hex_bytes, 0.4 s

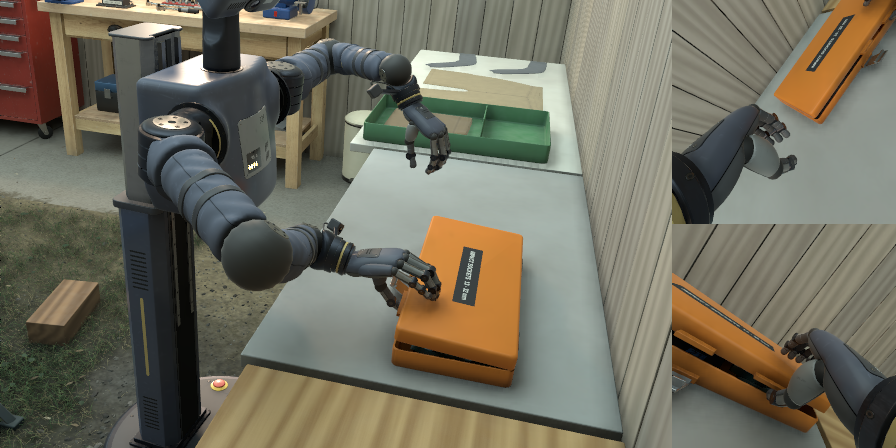R 176 652 1057, 64 75 -17, 72 -66 -20, 61, tips 16 9 124, 21 84 125, 4 84 125, -13 85 121, -28 86 109. L 224 567 1489, 0 100 0, -77 0 64, 30, tips 15 -25 124, 21 -69 125, 4 -69 125, -13 -70 122, -28 -72 110. Base. Camera 726, 2 44 90, 100 -5 0

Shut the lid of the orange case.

8007A984F8008008006497F780180D800800800800800800800800800800800800800800800800800800B16800800800800800800800800800800800800800800800800800800
